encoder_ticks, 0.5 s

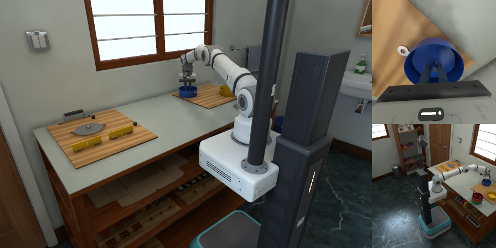R joints 17 69 40 -5 63 28, 806 -241 44, 12 -12 -99, 68 74 -1, 17. Torso joints 484. Base. Camera -453 713 541, 72 -54 -43, -60 -80 -1
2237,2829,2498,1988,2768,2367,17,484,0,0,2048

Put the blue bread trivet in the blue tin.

2237,2827,2506,1989,2762,2367,31,484,0,0,2048
